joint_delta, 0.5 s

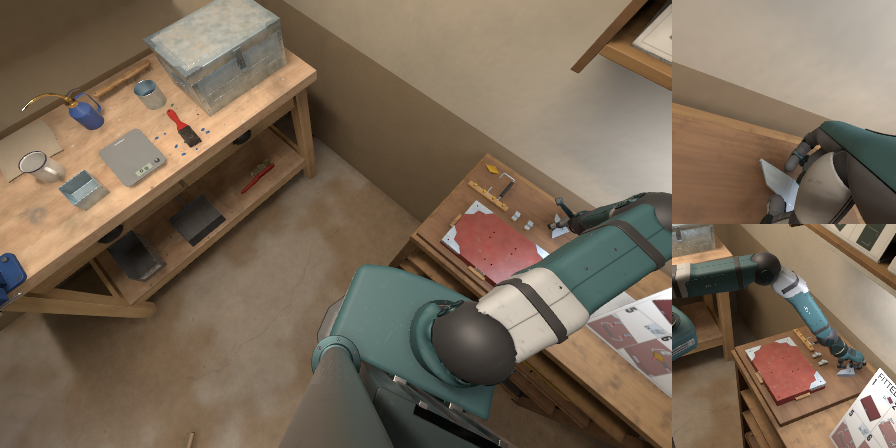R joints 36 75 74 -6 17, 621 -375 29, 13 12 -98, 65 -76 -1, 19, tips 17 23 107, 17 70 108, 7 44 68. Torso joints 821. Camera -9 196 907, 33 15 -93, 41 -91 0

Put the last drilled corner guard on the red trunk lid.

R513456588393438501t500500500i500500499m500500506
